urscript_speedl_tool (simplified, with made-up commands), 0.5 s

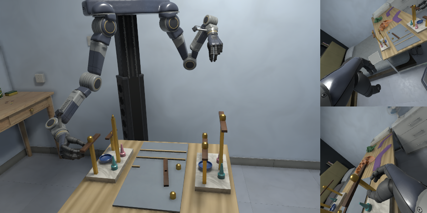R -335 473 819, 95 25 -20, -22 6 -97, 30, tips 15 24 125, 24 70 126, 7 69 125, -10 41 62, -21 39 56. L 294 213 1365, 0 100 1, -5 -1 100, 37, tips 15 -21 125, 23 -73 125, 6 -72 125, -10 -40 66, -22 -39 59. Base. Camera 605, -2 34 94, 100 5 0

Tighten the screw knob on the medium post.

right: speedl(in_tool([0.090, -0.083, -0.044, 0.27, -0.53, -0.12]), a=5)
right: rq_move(174)
right: set_thumb([0.000, 0.000, 0.000])
right: set_index([0.000, 0.000, 0.000])
right: set_middle([0.000, 0.000, 0.000])
right: set_ring([0.000, 0.000, 0.004])
right: set_little([-0.001, 0.000, 0.006])
left: speedl(in_tool([0.000, 0.000, 0.000, 0.00, 0.00, 0.00]), a=5)
left: rq_move(157)
left: set_thumb([0.000, 0.000, 0.000])
left: set_index([0.000, 0.000, 0.000])
left: set_middle([0.000, 0.000, 0.000])
left: set_ring([0.000, 0.000, 0.000])
left: set_little([0.000, 0.000, 0.000])
set_base([0.000, 0.000, 0.000])
